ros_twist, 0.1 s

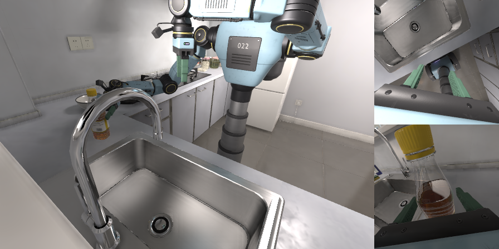R 565 -451 114, 84 44 -31, 46 -89 -1, 93. L 407 -105 316, 1 0 -100, -67 -74 -1, 62. Camera 904 251 460, -73 -48 -49, -56 83 3

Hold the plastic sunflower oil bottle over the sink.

right_twist: {linear: {x: 0.000, y: 0.000, z: 0.000}, angular: {x: 0.00, y: 0.00, z: 0.00}}
right_gripper: {position: 0.090}
left_twist: {linear: {x: 0.000, y: 0.000, z: 0.000}, angular: {x: 0.00, y: 0.00, z: 0.00}}
left_gripper: {position: 0.062}
